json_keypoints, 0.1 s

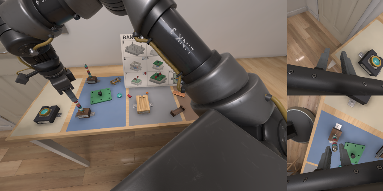R 536 23 140, 0 -1 -100, 99 12 0, 21. L 578 340 107, 73 11 -67, 15 -99 0, 29. Base. Head -35 48. Camera 114 -45 489, 54 -39 -75, -58 -82 0
{"right": {"points": [535.7, 24.0, 259.6, 515.1, 20.9, 139.6, 556.1, 25.8, 139.6]}, "left": {"points": [489.8, 326.5, 187.4, 581.6, 315.8, 107.0, 574.0, 364.6, 106.9]}, "base": [0.0, 0.0, 0.000], "head": [-0.618, 0.844]}

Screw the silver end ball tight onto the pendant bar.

{"right": {"points": [535.5, 24.1, 259.4, 519.5, 10.7, 139.4, 551.9, 36.3, 139.4]}, "left": {"points": [489.7, 326.5, 187.5, 581.5, 315.7, 107.1, 573.9, 364.6, 107.1]}}
